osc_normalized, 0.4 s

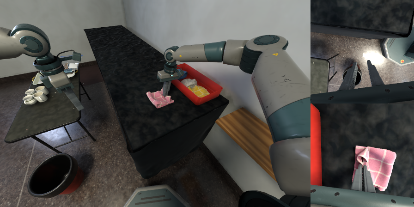R 689 -129 30, -3 9 -100, -33 94 10, 3. L 510 299 162, 0 0 -100, -79 -61 0, 33. Base. Head -6 46. Camera 136 -7 523, 69 -7 -72, -10 -100 0

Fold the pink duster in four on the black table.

[0.002, -0.009, 0.010, 0.007, 0.006, 0.000, 1.00, 0.001, -0.002, 0.000, 0.000, 0.000, 0.000, 0.48, 0.000, 0.000, 0.000, 0.000, 0.000]
